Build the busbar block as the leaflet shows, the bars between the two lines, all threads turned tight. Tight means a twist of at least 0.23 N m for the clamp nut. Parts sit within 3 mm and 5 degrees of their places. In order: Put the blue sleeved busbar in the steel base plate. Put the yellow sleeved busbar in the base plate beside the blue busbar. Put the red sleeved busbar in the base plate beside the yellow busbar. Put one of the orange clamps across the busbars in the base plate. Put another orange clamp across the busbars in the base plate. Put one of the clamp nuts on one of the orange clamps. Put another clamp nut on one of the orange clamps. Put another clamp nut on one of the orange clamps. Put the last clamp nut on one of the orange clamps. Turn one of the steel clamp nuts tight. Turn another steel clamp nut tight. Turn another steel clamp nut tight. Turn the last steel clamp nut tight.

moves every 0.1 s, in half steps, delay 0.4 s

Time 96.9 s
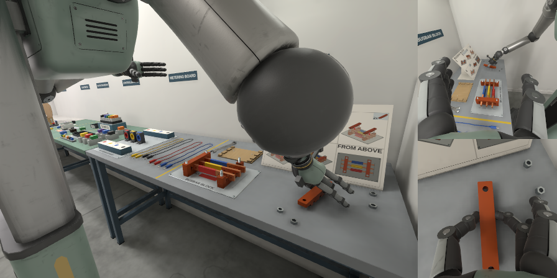C517 R579589381554580526558488419020t500480643i523580644m500518645r477581644e516506290 L436484462586515452450514415126t500576645i523426647m500426647r477426647e322496446

R398462562500488500500e500512518
R396468564500486500500e507514529
R394474565500486500500e518512539
R393478567502486500500e532510556
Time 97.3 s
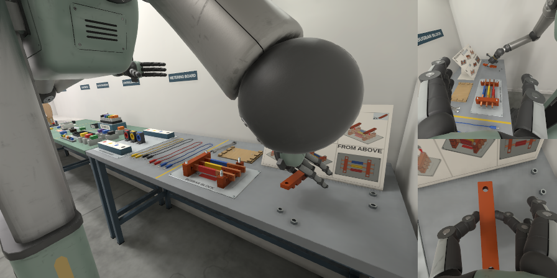C517 R563577391552580530563487424020t500480643i523578645m500518645r477579645e516505289 L436484462586515452450514415126t500576645i523426647m500426647r477426647e322496446

R394486565502486500500e540510571
R397492560500488500500e529520586
R402500555500488502500e516524593
R416510545500490502500e511518586
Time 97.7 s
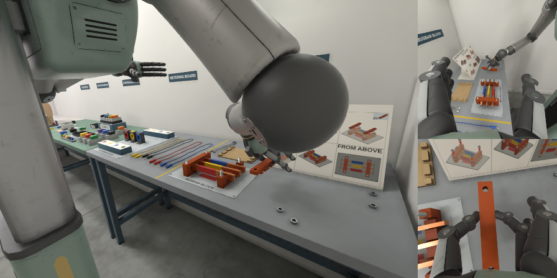C517 R539571406549580535571487430020t500480643i523578645m500518645r477579645e520508298 L436484462586515452450514415126t500576645i523426647m500426647r477426647e322496446

R443516528500492500500
R472516511
R492510500
R499504494
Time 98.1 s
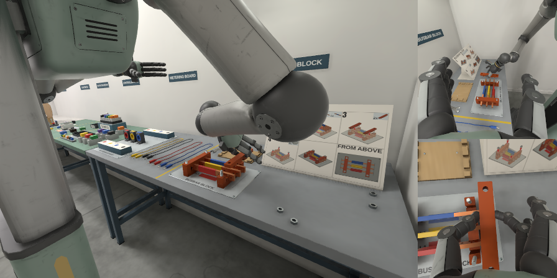C517 R520571418545580539576488437020t500480643i523578645m500518645r477579645e526511317 L436484462586515452450514415126t500576645i523426647m500426647r477426647e322496446

hold
hold
hold
hold
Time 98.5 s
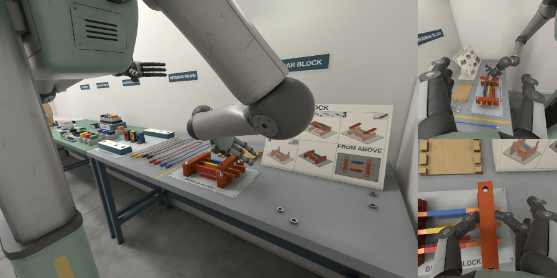C517 R516574420545580540578488438020t500480643i523578645m500518645r477579645e525512320 L436484462586515452450514415126t500576645i523426647m500426647r477426647e322496445

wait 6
R500500498498500500500
R496502499497498503500
R494506499497498503500
R494508499497498503500
R496508499
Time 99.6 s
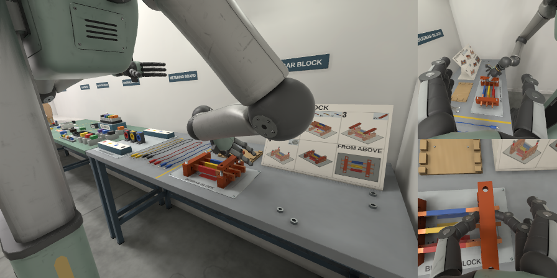C517 R516574419544580540578488438020t500480643i523578645m500518645r477579645e525513320 L436484462586515452450514415126t500576645i523426647m500426647r477426647e322496446

R498510499
R500510498
R500510498
R500508498
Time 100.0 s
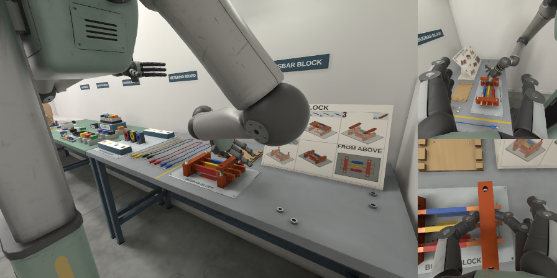C517 R515576420542582538579488440020t500480643i523578645m500518645r477579645e521515318 L435484462586515452450514415126t500576645i523426647m500426647r477426647e322496446

R499508496
R499510496
R500510498
R500508498
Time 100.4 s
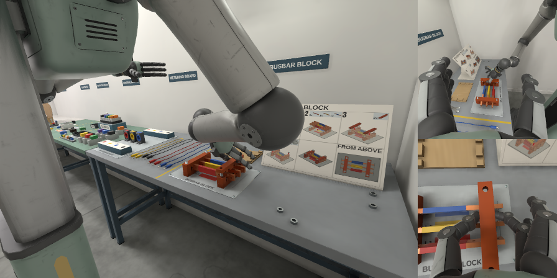C517 R515579420542582538579487440020t500480643i523578645m500518645r477579645e519516317 L436484462586515452450514415126t500576645i523426647m500426647r477426647e322496446

R499508496
R499510496
R499510496
R499510496
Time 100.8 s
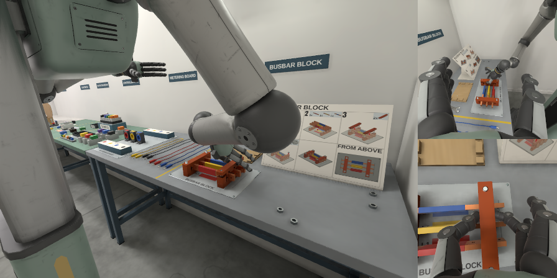C517 R515581420542582538579487440020t500480643i523578645m500518645r477579645e518517317 L436484462586515452450514415126t500576645i523426647m500426647r477426647e322496446

R499508496
hold
hold
R499502496t500528486m500458476r500499500
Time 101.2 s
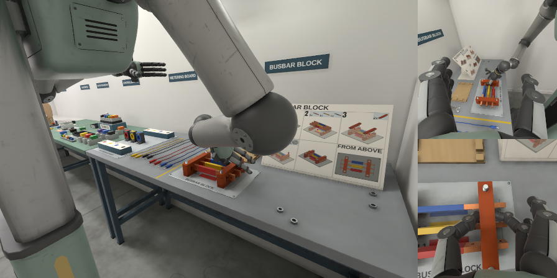C517 R515583420542582538579488440020t500480643i523578645m500518645r477579645e517517317 L435484462586515452450514415126t500576645i523426647m500426647r477426647e322496446

R499498496t500509497m500486496r500499500
R500498498500500500500t500499500m500499500r500501500
Rm500500499r500501500
R500498498t500499500
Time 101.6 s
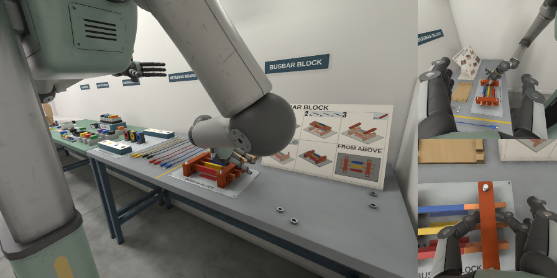C517 R515583420542582539579488439020t500480643i523578645m500518645r477579645e517517317 L435484462586515452450514415126t500576645i523426647m500426647r477426647e322496446

Rm500500499
R500492498t500499500i500502499m500501500r500501499
R500484498e514492505
R500464498
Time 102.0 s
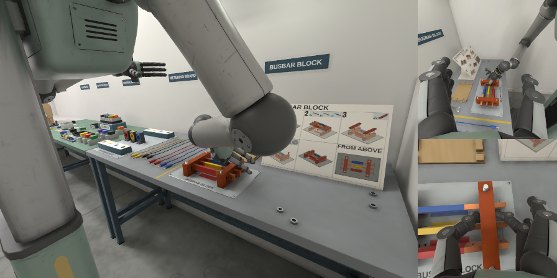C517 R515583420542582538579488439025t500478643i523578645m500521646r477579645e517517317 L435484462586515452450514415126t500576645i523426647m500426647r477426647e322496446

R501448498m500499500
R500442498t500499500i500506497m500501500r500506497
R500448498t500498501i500512494m500502501r500512493
R500468498t500497501i500517490r500514492
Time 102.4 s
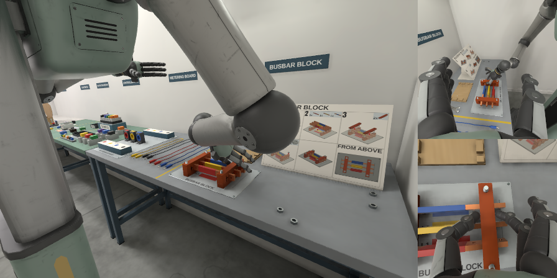C517 R515579420542582539579488439027t500477643i523579644m500522646r477580644e520516317 L435484462586515452450514415126t500576645i523426647m500426647r477426647e322496446

Rm500502501r500513491
Rt500498501i500511492r500511492
Ri500508494m500501500r500509493
Rt500498501m500501500
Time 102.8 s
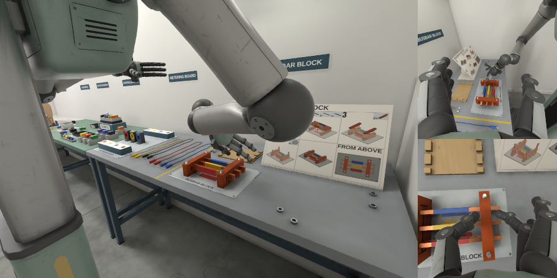C517 R515569420542582538579488440030t500475644i523592637m500523646r477591638e525512320 L436484462586515452450514415126t500576645i523426647m500426647r477426647e322496446

Rt500492503m500508502
Rt500477505i500501499m500523504
Rt500461503m500539503r500501499
Rt500461499m500542498
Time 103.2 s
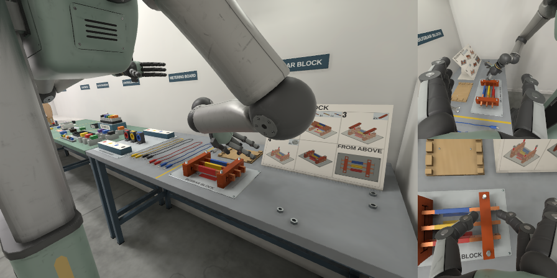C517 R515569420542582538579488440033t500474645i523601630m500524646r477601631e525512320 L435484462586515452450514415126t500576645i523426647m500426647r477426647e322496446

Rt500468496m500530496
Rt500480495
hold
Rt500495498
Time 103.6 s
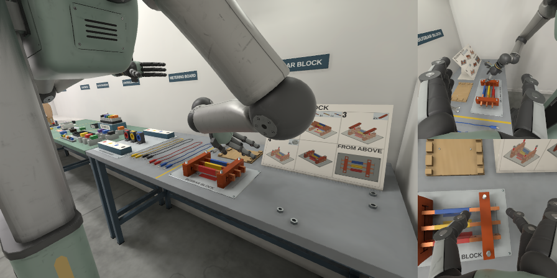C517 R515569420542582538579488440097t500444650i523602630m500558651r477602629e525512320 L436484462586515452450514415126t500576645i523426647m500426647r477426647e322496446

R499498494t500499499m500499499
R491496482500496500500t500504500m500496500
R484494467500490500500t500507500m500492500
R479494458500486500500t500510500m500490500
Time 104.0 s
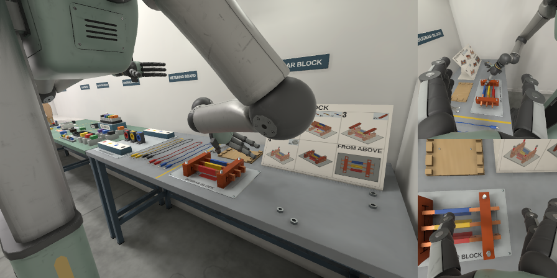C517 R515569420542582538579488440126t500426645i523602629m500573647r477602629e525512320 L435484462586515452450514415126t500576645i523426647m500426647r477426647e322496446

R480494453500486500500t500510499m500489499
R479498446500482500500t500509499m500489499e512470450
R477502440498480500500t500507500m500490500e511464436
R476504434499478502500t500506500m500490500e511454427
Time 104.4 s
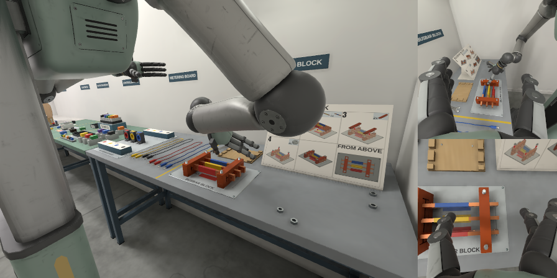C517 R512568414540582541582488445116t500432646i523602629m500565647r477602629e528509315 L435484462586515452450514415126t500576645i523426647m500426647r477426647e322496446

R478504433499476502500t500506500m500489500
R482504432497472503500t500507499m500488496
R485506432495472503500t500508500m500488492
R494508434493470504500t500508500m500488488
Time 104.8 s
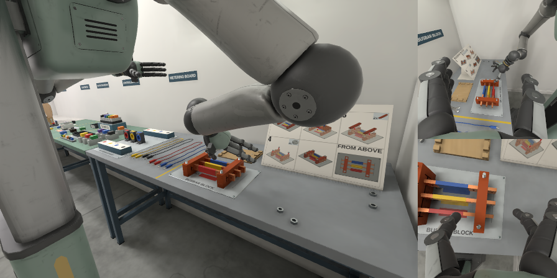C517 R508568402533583545590488457094t500441645i523602629m500553647r477602629e530501302 L436484462586514452450514415126t500576645i523426647m500426647r477426647e322496446

R502512432491468504500t500509499m500489487
R509512434489468505500t500509496m500490491
R511512436486466503500t500509492m500490495
R524512445484466504500t500509490m500490499
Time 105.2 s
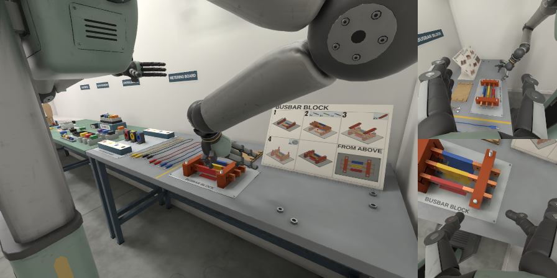C517 R505569388521585548597489478071t500448645i523602629m500537639r477602629e536485290 L436484462586515452450514415126t500576645i523426647m500426647r477426647e322496446

R536516454483468504500t500510487m500495500
R542516461480468503500t500510490m500495500
R547516464480468501500t500509493m500497500
R551518471477470499500t500508498
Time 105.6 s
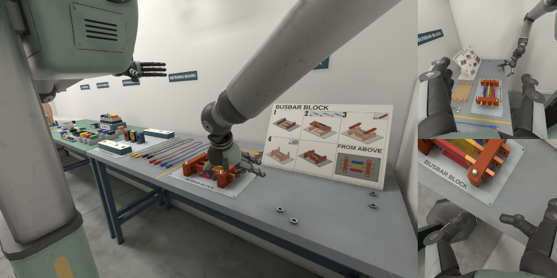C517 R508572375507590543599490504048t500460639i523602629m500525631r477602629e542468286 L436484462586515452450514415126t500576645i523426647m500426647r477426647e322496446

R558518478477472497500t500507500
R560520483477474497500t500506501
R558520486477476497500t500503500m500498499
R558522492478476495500t500506498i500497503m500490496r500496503
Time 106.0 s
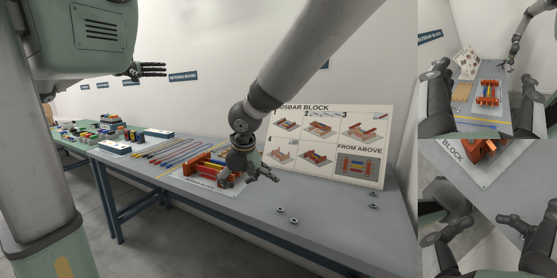C517 R518576367498595530596494528032t500471628i523602629m500521631r477602629e544462287 L436484462586515452450514415126t500576645i523426647m500426647r477426647e322496446

R557524496480478493500t500502500i500501500m500499500r500501500
R547524499482484494500t500502499i500500499m500498499r500501500
R537526499486488495500t500501501m500505502
R531528499488490495500i500502498
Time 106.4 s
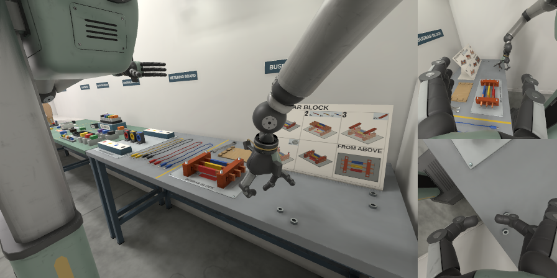C517 R531581364496599513588498547024t500476629i523602630m500518630r477602630e546468293 L436484462586515452450514415126t500576645i523426647m500426647r477426647e322496446

R525526500491492496500i500502498
R514522499495494497500r500501499
R504514499i500504496
R498506499i500503497
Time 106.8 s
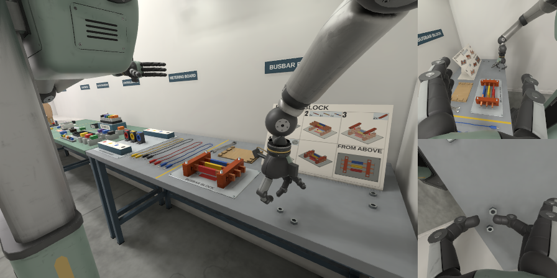C517 R541588364499600502583500556023t500478629i523599632m500518630r477602630e546475299 L436484462586515452450514415126t500576645i523426647m500426647r477426647e322496446

Ri500503498
hold
Ri500504496
Ri500502498
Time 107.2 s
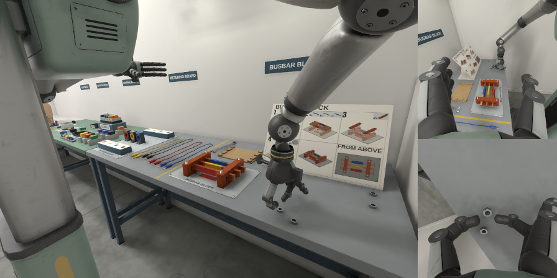C517 R543591364500600500581500558023t500478629i523599632m500520631r477601631e546478301 L436484462586515452450514415126t500576645i523426647m500426647r477426647e322496445

hold
hold
R500502498t500498500m500502500
R501506498
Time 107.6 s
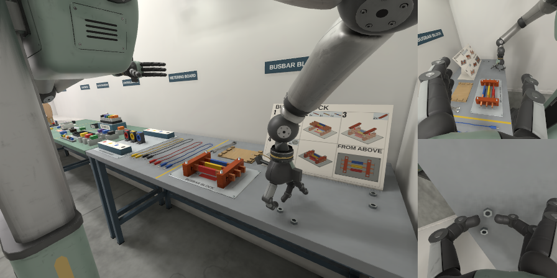C517 R542591364500600500581500558023t500478629i523602630m500520631r477601631e546478301 L436484462586515452450514415126t500576645i523426647m500426647r477426647e322496446

R501508498500502500500m500502500e504500507
R501510496
R501510496
R499510496
R500510498
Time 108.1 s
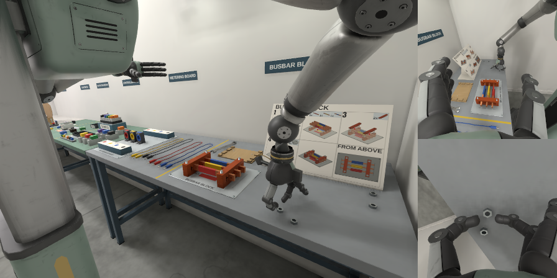C517 R543592364500600500582500558026t500477629i523602629m500521631r477601631e546478302 L436484462586515452450514415126t500576645i523426647m500426647r477426647e322497446

R500510498
R500510498
R500510498
R498510499
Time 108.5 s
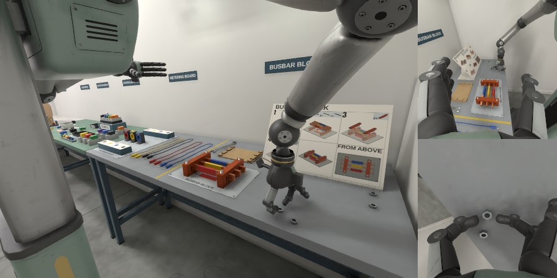C517 R543595363500600500582500557027t500477629i523602629m500522631r477601631e546479302 L436484462586515452450514415126t500576645i523426647m500426647r477426647e322497446

R498510500
R500498498
hold
R500498500r500502498
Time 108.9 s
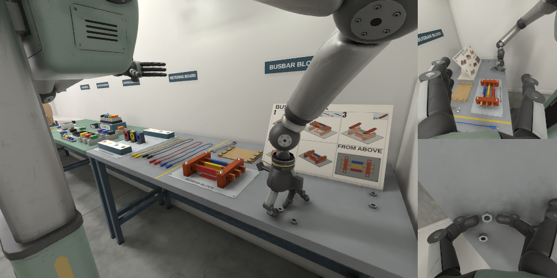C517 R543597363500600500582500557027t500477629i523602629m500522631r477601631e545480303 L436484462586515452450514415126t500576645i523426647m500426647r477426647e322497446

hold
hold
hold
R498500499t500503500m500498500r500502498
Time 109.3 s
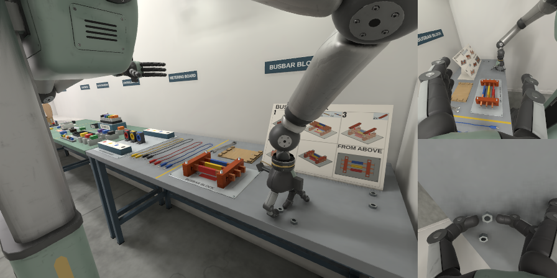C517 R543597363500600500582500557028t500476629i523602629m500522630r477601631e545480303 L436484462586515452450514415126t500576645i523426647m500426647r477426647e322497446

Rt500505500m500495500
Rt500505500
Rt500504500m500495500
Rt500503500m500495500
Rm500495500
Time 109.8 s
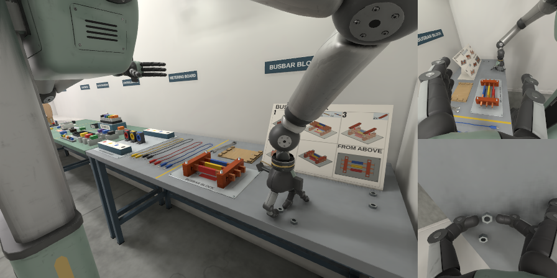C517 R543597363500600500582500557025t500478629i523602629m500520630r477600631e545480303 L436484462586515452450514415126t500576645i523426647m500426647r477426647e322497446

Rt500503500m500495500
Rt500499500m500499500
Rt500501499i500499501m500497498r500501499
Rt500503497i500494505m500494496r500499501
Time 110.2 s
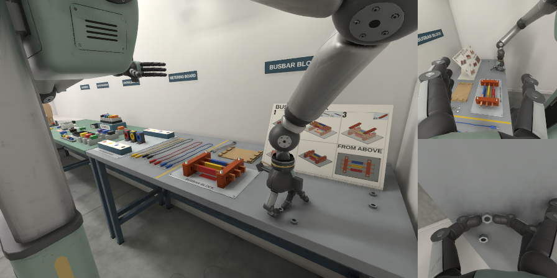C517 R543597363500600500582500557015t500482629i523602629m500515631r477600631e545480303 L436484462586515452450514415126t500576645i523426647m500426647r477426647e322497446

Rt500505497m500492495r500495504
Ri500494505r500493506
Rt500505498i500494505m500492497r500492506
Ri500494505
Ri500494505
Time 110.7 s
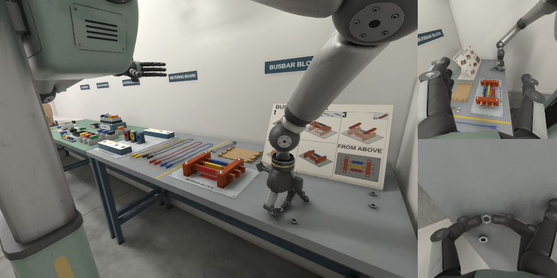C517 R543597363500600500582500557013t500482628i523600631m500513630r477600632e545480303 L436484462586515452450514415126t500576645i523426647m500426647r477426647e322497446

Rt500506498i500494505m500491496r500493505
R497498497i500493505
R495480497499498502500
R490456502498492500500i500494504r500493505
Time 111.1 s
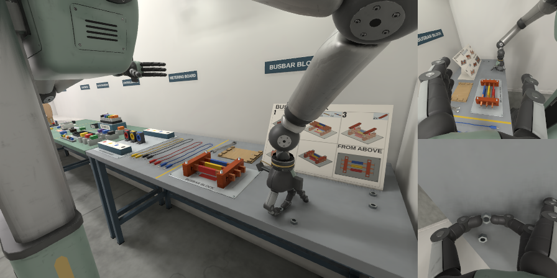C517 R543597363501600500582499557012t500483628i523597634m500512630r477596635e545480303 L436484462586515452450514415126t500576645i523426647m500426647r477426647e322497446

R483430516498480500500i500495503r500493504
R470412528498464500500
R457404543500446500500i500496502
R450406555500432500500i500496502r500496502
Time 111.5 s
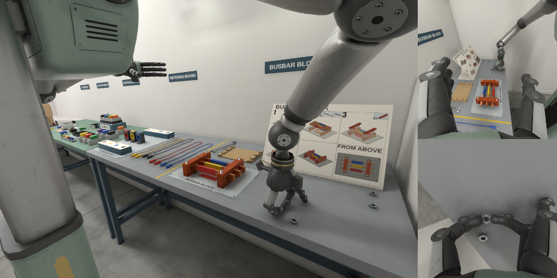C517 R543594363500600500581500558012t500483629i523591639m500513630r477591638e546478302 L436484462586515452450514415126t500576645i523426647m500426647r477426647e322497446

R454426556498434500500i500496502r500495502
R462446555498440500500i500496502
R466454556498442500500i500496502r500496502e517502572
R468458563498436500500i500496502r500497501e528478588
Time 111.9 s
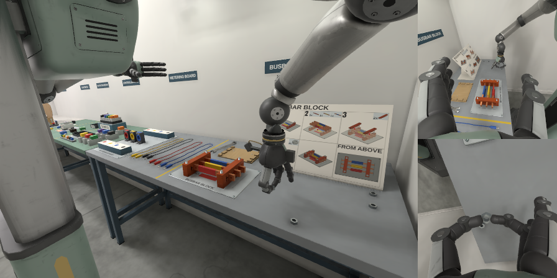C517 R536575371501600501558499581012t500483629i523586641m500513630r477585642e549475306 L436484462586515452450514415126t500576645i523426647m500426647r477426647e322497446

R471458575500430500500e528464600
R471464585500424500500e523456612
R475470599500414500500e515444628
R480480612500408500500e504434637
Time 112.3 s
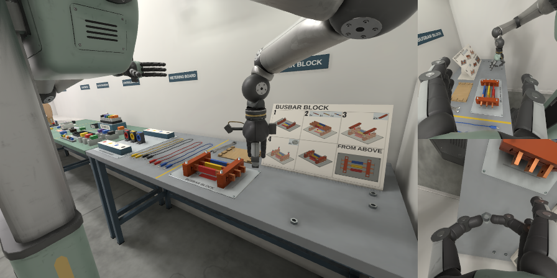C517 R527562386500600500508500600012t500483629i523581644m500513630r477579644e553475321 L436484462586515452450514415126t500576645i523426647m500426647r477426647e322496446

R490500618500406500500e489426643
R497524616500412498500e474450632
R506554599501426498500e464496606
R505578573502444500500e463526577
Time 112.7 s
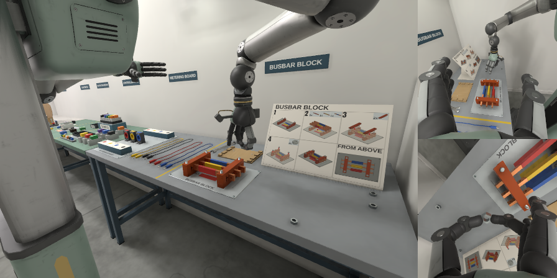C517 R522556404500600500455500589012t500483629i523580645m500513630r477578645e556463347 L436484462586515452450514415126t500576645i523426647m500426647r477426647e322497446

R506582540502468501500e470542546
R503568514502488501500
R502542500502496500500
R499520496
